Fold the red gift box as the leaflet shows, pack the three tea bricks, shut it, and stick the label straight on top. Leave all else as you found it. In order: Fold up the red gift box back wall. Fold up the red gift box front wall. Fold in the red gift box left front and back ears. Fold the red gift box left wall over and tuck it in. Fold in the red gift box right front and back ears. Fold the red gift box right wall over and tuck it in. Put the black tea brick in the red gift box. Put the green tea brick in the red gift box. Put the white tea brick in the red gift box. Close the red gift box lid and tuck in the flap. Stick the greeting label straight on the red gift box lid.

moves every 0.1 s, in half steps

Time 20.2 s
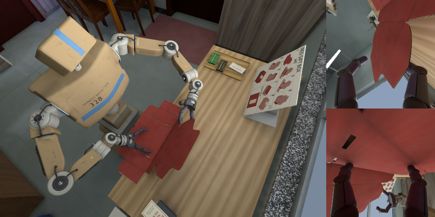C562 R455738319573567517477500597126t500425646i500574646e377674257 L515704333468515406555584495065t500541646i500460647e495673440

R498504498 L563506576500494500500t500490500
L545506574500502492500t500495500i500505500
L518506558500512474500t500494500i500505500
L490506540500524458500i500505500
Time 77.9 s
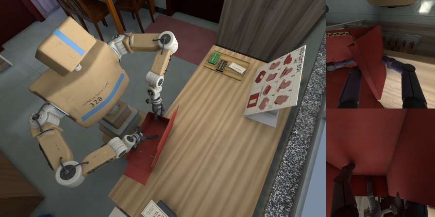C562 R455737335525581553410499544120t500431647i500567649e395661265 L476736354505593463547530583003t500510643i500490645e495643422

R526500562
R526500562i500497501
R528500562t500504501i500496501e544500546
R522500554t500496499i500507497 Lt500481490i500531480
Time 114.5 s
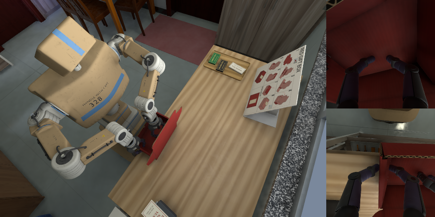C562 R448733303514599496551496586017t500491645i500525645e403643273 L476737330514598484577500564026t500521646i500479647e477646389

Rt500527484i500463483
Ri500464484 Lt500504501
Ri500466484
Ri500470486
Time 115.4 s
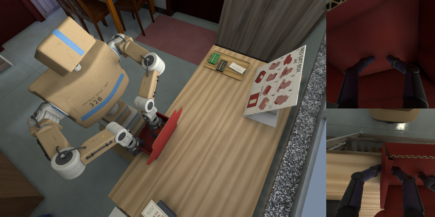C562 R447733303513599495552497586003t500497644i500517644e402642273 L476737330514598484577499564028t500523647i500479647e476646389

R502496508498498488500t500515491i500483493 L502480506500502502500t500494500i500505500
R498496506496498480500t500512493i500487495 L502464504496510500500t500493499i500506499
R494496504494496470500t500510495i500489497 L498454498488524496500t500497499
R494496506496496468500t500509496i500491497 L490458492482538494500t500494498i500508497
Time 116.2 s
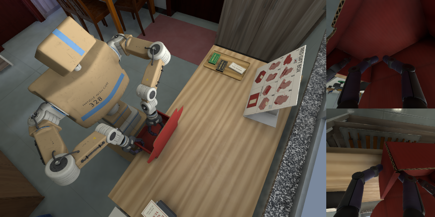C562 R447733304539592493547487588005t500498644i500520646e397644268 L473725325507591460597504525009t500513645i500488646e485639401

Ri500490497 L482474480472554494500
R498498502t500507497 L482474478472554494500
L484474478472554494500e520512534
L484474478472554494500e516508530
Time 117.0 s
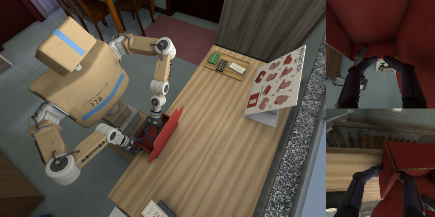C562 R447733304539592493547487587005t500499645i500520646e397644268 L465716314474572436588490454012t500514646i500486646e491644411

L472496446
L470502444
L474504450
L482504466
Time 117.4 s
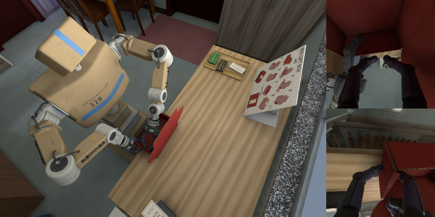C562 R447733304539592493547487587005t500499645i500520646e398644268 L460716302471570435585488449012t500514646i500486646e486647401

hold
hold
hold
L498496502
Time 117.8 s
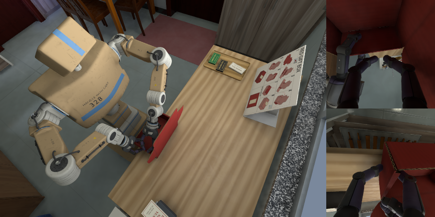C562 R447733304539592493547487587005t500499645i500520646e398644268 L459716300471570435585488449012t500514646i500486646e485647399

L498498502
L502502508500502500500
L506508514500504500500
L506510514
L504512508
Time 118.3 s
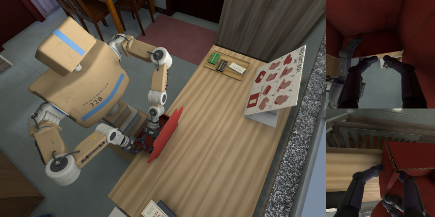C562 R447733304539592493547487587005t500499645i500520646e398644268 L460718302470570435584488448012t500514646i500486646e486648400

L500512504
L500516504
L502520504i500499501
Rt500505498i500491497 L504524502i500498502
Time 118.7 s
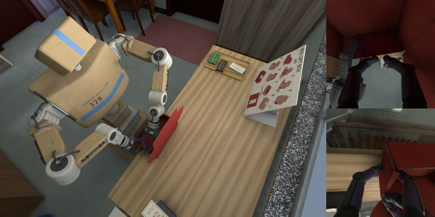C562 R447733304539592492547487587005t500499645i500521646e398644268 L459719302469569435584488447010t500514646i500488644e486650400

Rt500502499i500497499 L504524502i500497503
Rt500499500i500501500
Rt500499500i500502500 Li500496505
Ri500499500 Li500495505
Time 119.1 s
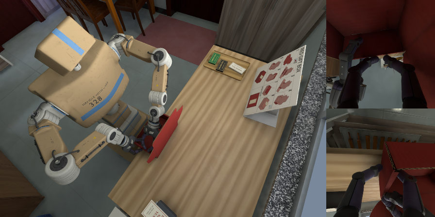C562 R447733304539592493547487587009t500497645i500522646e398644268 L459719302469569435584488447009t500514646i500489644e486650400

Rt500503499i500493499 Li500494505
Rt500507497i500488497 Li500493505
Rt500508496i500487496 Li500492506
Li500491506
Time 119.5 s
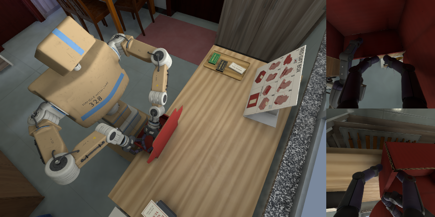C562 R447733304539592493547487587005t500498645i500520646e397644268 L459719302468569434584488447009t500514646i500489645e486650400

Rt500508496
Li500490506
hold
Li500489506
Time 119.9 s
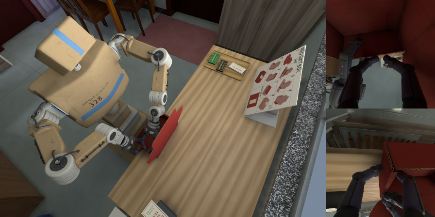C562 R447733304539592493547487587005t500498645i500520646e397644268 L460719302469569434584488447009t500514646i500489646e486650400

Li500488505
hold
R498496500 Li500487505
hold
Li500487505
Li500486505
hold
Li500486505
Rt500513493i500479492 L502520504i500486505
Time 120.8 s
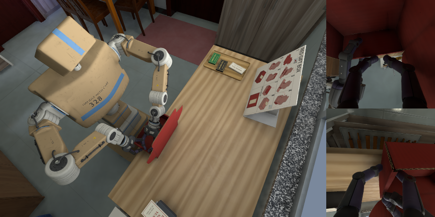C562 R447733304539592493547487587005t500498645i500520646e397644268 L460719302469568434584488447011t500514646i500487646e486650400

Rt500522487i500467483 L502508504i500485505
Rt500525483i500461478 L500494504
L496480502
Ri500460477 L498470512
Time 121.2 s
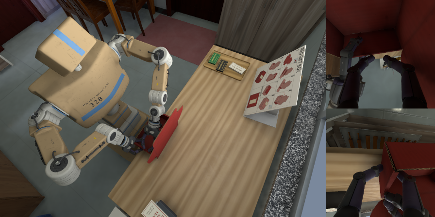C562 R447733304539592493547487587003t500500644i500520646e397644268 L460717302470570435584488448023t500514646i500475651e486648401

R500496506t500523484 L512470528i500501499e512474524
R504496508 L528472550i500510497
R508498510 L540472568i500511496
R508498508 L547468580i500508497
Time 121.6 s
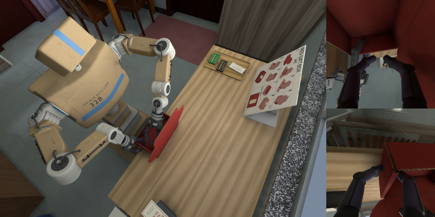C562 R449733305539592493547487587003t500500644i500519646e398644269 L467711313470570435584487448015t500514646i500483648e490643410

R506498508 L551466584
R506496510 L543474588504494502500t500510500i500492499
R506498510 L529484600510478508500t500522500i500479500e515478590
R508498510 L525492612518462512500t500532500i500468500e509476596
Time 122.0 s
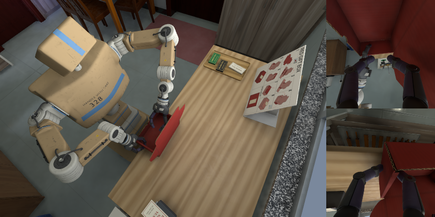C562 R450733307539592493547487587003t500500644i500519646e400644270 L475707332475572435590492457040t500529647i500473647e495638428

R510498512 L537498616520450512500t500537500i500462500e501476594
R510498512 L553504612522448510500t500538499i500462499e497484590
R510498512 L567504608522448508500t500524499i500473499e491484580
R512498512 L577504603520448506500
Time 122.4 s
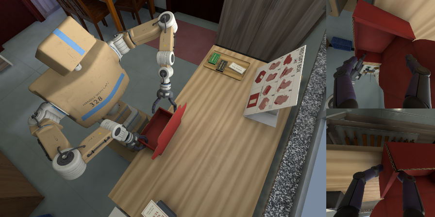C562 R453733309539592493547487587003t500500644i500519646e402644273 L487708354492579439600502491122t500570646i500432647e495635448

R512498512 L581504597520450504500t500504499
R512496512 L583504595520450504500t500502500
R510498512500502498500 L587502595520448504500t500501500
R510498512 L585502593518448506500e488494534
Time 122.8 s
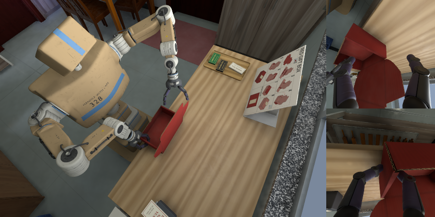C562 R456733312539592492548487587003t500500644i500519646e404644275 L505709374509586450596505526126t500572646i500429647e492634461

R510498512 L587502595520446506500e488488528
R510496512500500500500 L585504595520446506500e492490514
R510496510 L581504597522444508500
R510496510 L579504597520446510500
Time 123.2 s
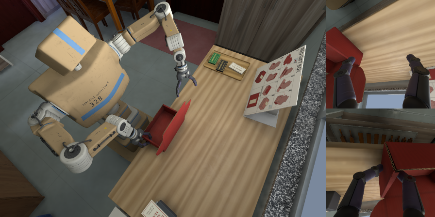C562 R459733314539592492548487587003t500500644i500519646e407644278 L523710394519593467579505561126t500572646i500429647e489633466

R510498510 L577504601520448512500
R508498510 L577504601518454512500
R506498508 L579502599516460510500
R506498506 L577504595514470506500
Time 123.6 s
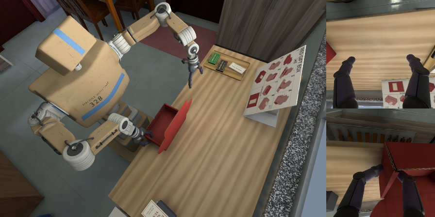C562 R461733316539592492548487587003t500500644i500519646e408645280 L539712415518597483557504582126t500572646i500429647e490633466

R504496504 L573504587512478504500
R502496504 L562502570508486502500
R502496504 L546498548504492500500
L526498530504496498500
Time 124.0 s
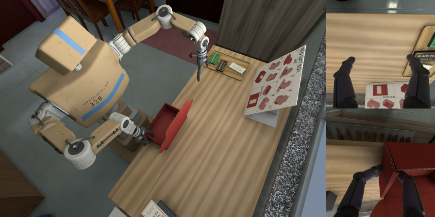C562 R462733317539592492548487587003t500500644i500519646e409645281 L551713428517598488550502587126t500572646i500429647e491634462

L510498512
L500496504
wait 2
R498498500
Rt500522485
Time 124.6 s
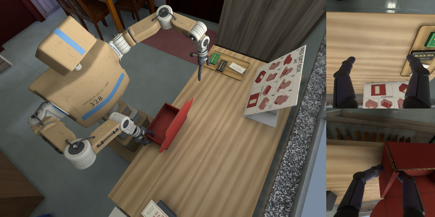C562 R462733317539592492548487587003t500500644i500519646e409645281 L551713429518598490550500587126t500572646i500429647e491634462

B502506500
B505518499
B510532499
B513544499
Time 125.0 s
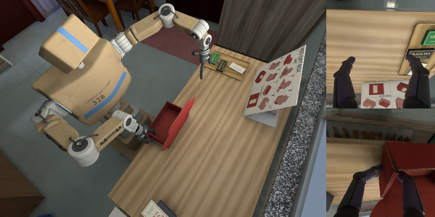C562 R467733321539592492548487587003t500500644i500519646e415645286 L556713433518598490550500587126t500572646i500429647e497634466

B516553499
B518560498
B519562498
B518559498
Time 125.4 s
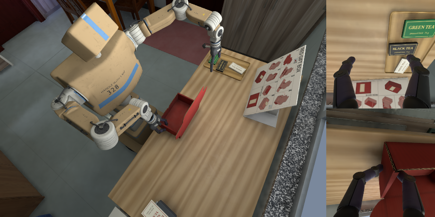C562 R485733337539592492548487587003t500500644i500519646e433645302 L576713448518598490550500586126t500572646i500429647e516634481

B516552499
B512542499
B509531499
B504515500
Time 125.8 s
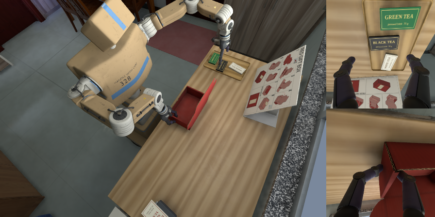C562 R499733349539592492549487586003t500500644i500519646e446645313 L590713460518598489551500586126t500572646i500429647e530634493

hold
hold
hold
hold
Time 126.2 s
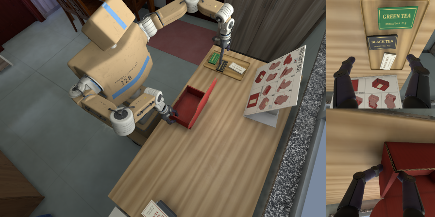C562 R500733349539592492548487587003t500500644i500519646e447645314 L590713460518598490550500586126t500572646i500429647e531634494

hold
hold
hold
Rt500514492i500474488
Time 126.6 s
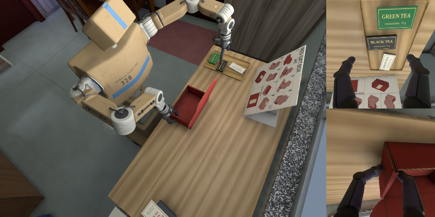C562 R500733349539592492548487587003t500500644i500519646e447645314 L590713461518598490550500586126t500572646i500429647e531634494

Rt500502499i500495499
Rt500498500i500501500
Rt500497500i500504500
Rt500489500i500508500
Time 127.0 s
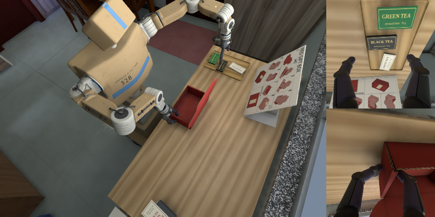C562 R500733349539592492548487587010t500496645i500523646e447645314 L590713461518598490550500586126t500572646i500429647e531634494

Rt500478500i500510500
Rt500482501i500507500
Rt500490501i500499500
Ri500494500
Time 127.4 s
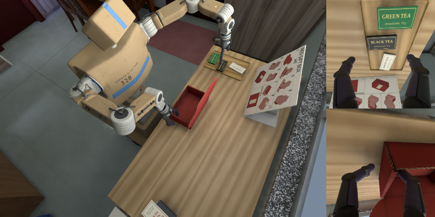C562 R500733349539592492548487587035t500477646i500529647e447645314 L590713461518598490550500586126t500572646i500429647e531634494

Ri500492500
hold
Ri500497500
R498492500
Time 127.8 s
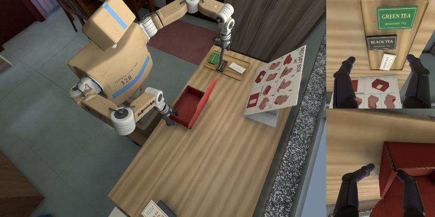C562 R500733349539592492548487587029t500477646i500522647e447645314 L590713461518598490550500586126t500572646i500429647e531634494

R498474500
R496452500
R496428500
R498414496504500500500t500491500i500509500
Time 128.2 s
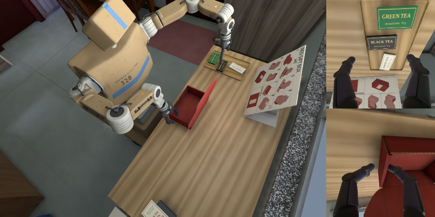C562 R500722349539592492548487587029t500477646i500522647e446640314 L590713461518598490550500586126t500572646i500429647e531634494

R500406484514504500500t500481500i500519500
R502412464530508500500
R504420442550514498500
R506424428566518496500e397516407
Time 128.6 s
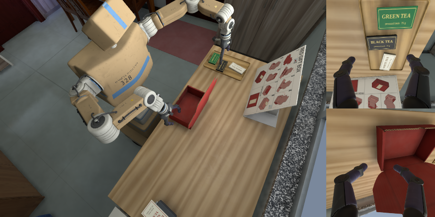C562 R501705341540591512554466577064t500459646i500540647e434634302 L590713460518598490550500586126t500572646i500429647e531634494

R509416422572520496500e403524423
R509404422574520495500e418526445
R509400422574520495500
R507402422570518494500
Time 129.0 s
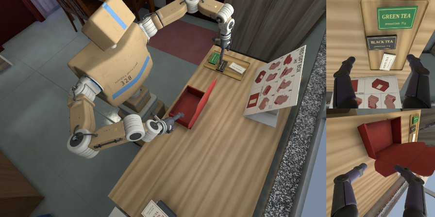C562 R503685326547573549561433541066t500459646i500541647e416638290 L590713461518598490550500586126t500572646i500429647e531634494

R507410426566516496500
R504426440556514496500
R502448458540510498500
R500466476526506498500
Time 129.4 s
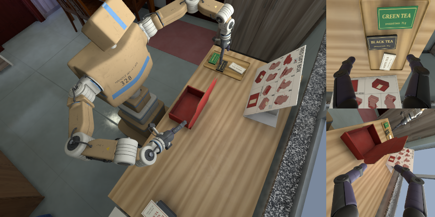C562 R505671315553552567562423511066t500459646i500541647e412641288 L590713460518598490550500586126t500572646i500429647e531634494

R500484492512504500500
R498496498504502500500
R498500502
hold
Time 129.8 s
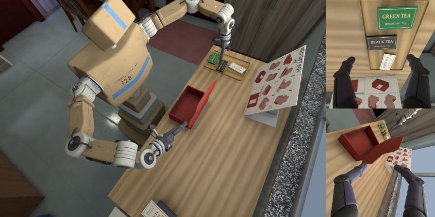C562 R505670315554550568562422507066t500459646i500541647e412641288 L590713460518598490550500586126t500572646i500429647e531634494

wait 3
R496498502
hold
R496498502
hold
L498498500
L498512502
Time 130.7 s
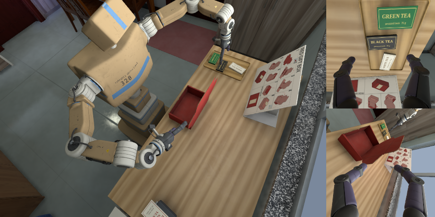C562 R505670315554550568562422507066t500459646i500541647e412642288 L591713460518598490550500586126t500572646i500429647e531634494

L498532504e508526496
L500554506500498500500e510540498
L502568506e510544498
L500566504e510546496
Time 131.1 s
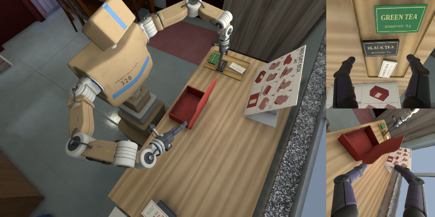C562 R505670315554550568562422507066t500459646i500541647e412642288 L591726462518598490550500587126t500572646i500429647e532641494

L500552504500498498500
L498538504
L498528500
L498514500
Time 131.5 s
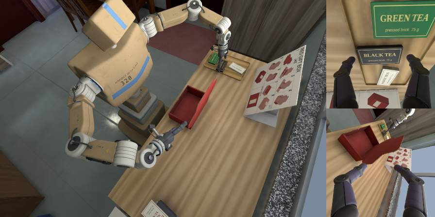C562 R505670315554550568562422507066t500459646i500541647e412642288 L591734462518598490549500587126t500572646i500429647e533647494

hold
L496496500
hold
L496496500
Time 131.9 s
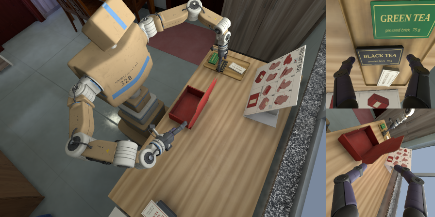C562 R505670315554550568562422507066t500459646i500541647e412642288 L591734462518598490549500587126t500572646i500429647e533647494

L500496508
L506496516
L510496522
L512498522
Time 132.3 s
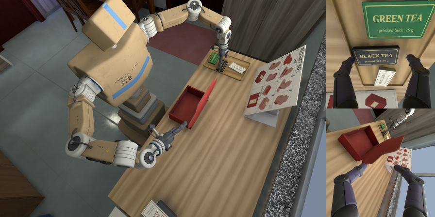C562 R505670315554550568562422507066t500459646i500541647e412642288 L593734465518598490549500587126t500572646i500429647e533648494

L510498522
L508498520
L502498510
L494500496
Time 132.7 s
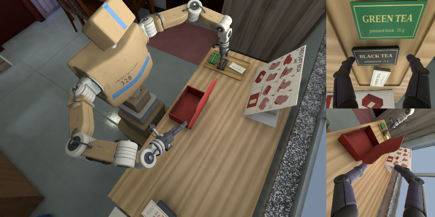C562 R505670315554550568562422507066t500459646i500541647e412642288 L595734468518598490549500587126t500572646i500428646e533648494

L492506490i500501500
L492508494
L496504498
L496500500
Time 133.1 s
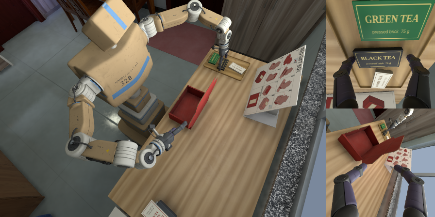C562 R505670315554550568562422507066t500459646i500541647e412642288 L594736467518598490549500587126t500572646i500429647e533649494

hold
Lt500496500i500504500
Lt500495500i500505500
Lt500495500i500505500
Lt500496500i500505500
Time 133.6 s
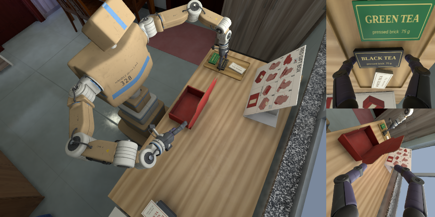C562 R505670315554550568562422507066t500459646i500541647e412642288 L594736467518598490549500587117t500567646i500434647e533649494

Lt500497500i500505500
Lt500498500i500505500
Lt500498500i500505500
Lt500497500i500505500
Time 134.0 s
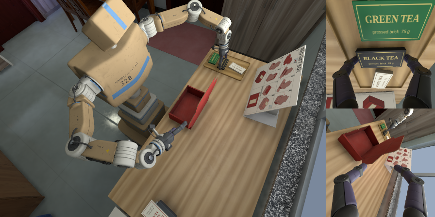C562 R505670315554550568562422507066t500459646i500541647e412642288 L594736467518598490549500587108t500564646i500439646e533649494

Lt500498501i500504501
Lt500486502i500523501
Lt500473502i500541498
Lt500466500i500550494
hold
Lt500464499i500551493
hold
Lt500465499
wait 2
L496482500
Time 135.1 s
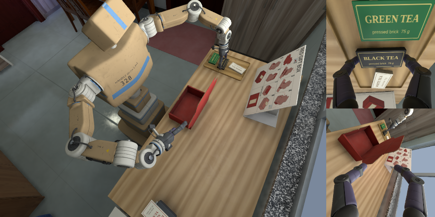C562 R505670315554550568562422507066t500459646i500541647e412642288 L594736467518598490549499587103t500561647i500442647e533649494

L496466500
L488450492498500500500
L476442482
L452444460496502500500
